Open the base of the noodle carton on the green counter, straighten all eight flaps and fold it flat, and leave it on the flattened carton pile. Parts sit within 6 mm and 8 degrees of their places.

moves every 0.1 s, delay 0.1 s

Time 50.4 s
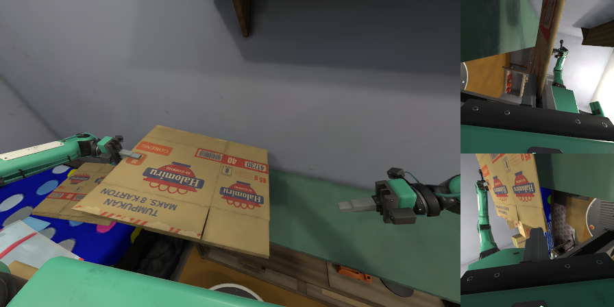C543 R571594302414550514549587491000e662560214 L414603354597516485516401498006e344562276

B530551532
B527545529
B523538525
B518530519
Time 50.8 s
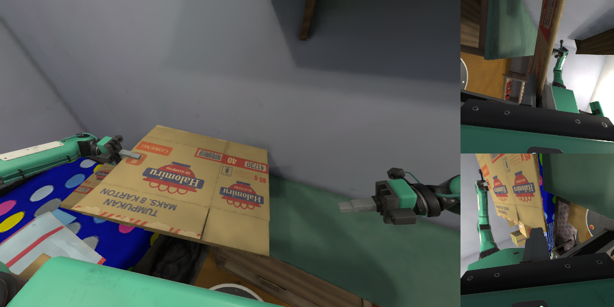C543 R571594302415550514549587491000e663560213 L414603354598516485516401498006e345562275

B512520513
B506510507
hold
hold
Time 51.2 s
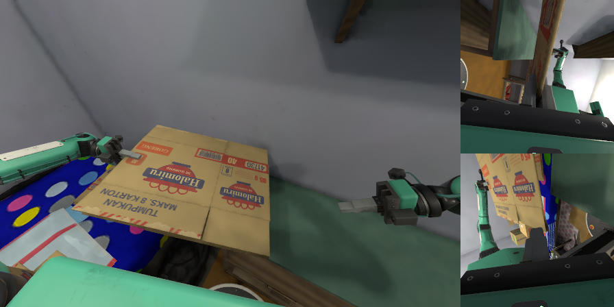C543 R571594302415550514549587491000e664560212 L415603353598516485516401498006e346562275

hold
hold
hold
hold
